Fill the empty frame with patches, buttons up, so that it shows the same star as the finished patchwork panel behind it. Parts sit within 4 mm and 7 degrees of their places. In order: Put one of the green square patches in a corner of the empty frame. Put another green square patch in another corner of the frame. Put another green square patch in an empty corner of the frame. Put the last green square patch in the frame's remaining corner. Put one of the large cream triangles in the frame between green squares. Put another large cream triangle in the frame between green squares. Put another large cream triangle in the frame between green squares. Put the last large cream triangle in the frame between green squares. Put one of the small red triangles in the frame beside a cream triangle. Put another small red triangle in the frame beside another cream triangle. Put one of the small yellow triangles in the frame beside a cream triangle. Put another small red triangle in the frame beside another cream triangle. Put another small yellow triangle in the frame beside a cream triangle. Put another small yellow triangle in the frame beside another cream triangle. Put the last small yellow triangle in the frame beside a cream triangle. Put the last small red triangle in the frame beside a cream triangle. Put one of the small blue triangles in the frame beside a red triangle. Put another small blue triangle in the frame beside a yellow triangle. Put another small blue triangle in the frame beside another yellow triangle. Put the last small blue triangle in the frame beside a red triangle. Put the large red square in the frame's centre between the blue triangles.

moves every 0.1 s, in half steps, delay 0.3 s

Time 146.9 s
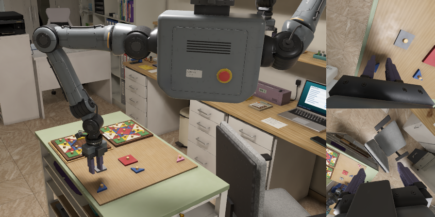C523 R612585642500600500598500482094e643507574 L433701551500600500570500572030e393565565

hold
L501502497
hold
hold
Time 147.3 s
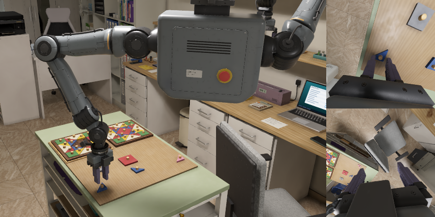C523 R612585642500600500598500482094e643507574 L438703542500600500570500571030e394573563

L501524502
L501546502500500500470
L503534501
L500512500
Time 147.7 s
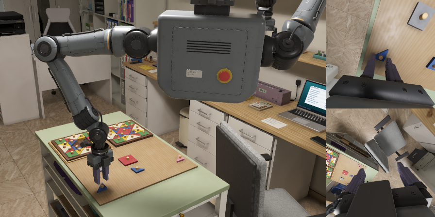C523 R612585642500600500598500482094e643507574 L438705542500600500570501571030e394575563

hold
hold
hold
hold
